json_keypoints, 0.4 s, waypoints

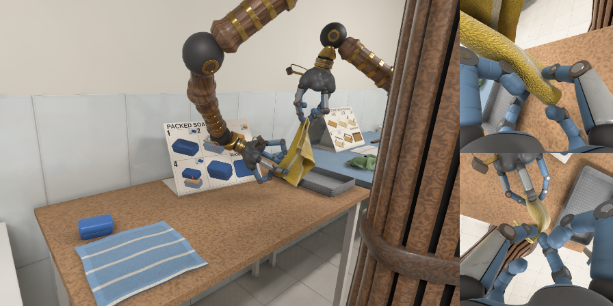R 350 294 1146, 11 19 -98, 44 -89 -12, 2, tips 0 -10 179, 34 0 132, 3 12 179, -34 0 132. L 367 352 941, 2 -91 -41, -100 -2 0, 36, tips 0 26 177, 34 0 132, 0 -29 179, -34 0 132. Base. Camera -703 413 1292, 95 14 -27, 16 -99 4
{"right": {"points": [336.2, 271.0, 1263.4, 345.1, 303.6, 1147.8, 354.9, 283.8, 1145.1], "thumb": [0.0, -10.3, 178.5], "index": [34.0, 0.1, 132.4], "middle": [3.4, 11.6, 178.8], "ring": [-34.3, -0.1, 132.4]}, "left": {"points": [363.9, 461.0, 990.3, 338.9, 350.8, 941.1, 394.6, 352.2, 941.3], "thumb": [0.0, 25.8, 177.0], "index": [34.3, -0.1, 132.0], "middle": [0.1, -29.5, 179.2], "ring": [-34.2, 0.2, 132.1]}, "base": [0.0, 0.0, 0.000]}

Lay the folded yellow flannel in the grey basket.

{"right": {"points": [336.2, 271.0, 1263.5, 345.6, 302.7, 1147.7, 354.4, 284.9, 1145.3], "thumb": [0.0, -6.7, 176.5], "index": [33.8, 0.1, 132.4], "middle": [0.0, 3.3, 174.3], "ring": [-34.7, -0.1, 132.5]}, "left": {"points": [364.0, 461.0, 990.2, 350.6, 351.1, 941.2, 383.0, 351.9, 941.3], "thumb": [0.0, 10.4, 179.2], "index": [34.4, -0.1, 132.3], "middle": [0.2, -18.0, 179.3], "ring": [-34.3, 0.3, 132.4]}, "base": [0.1, -0.1, 0.000]}
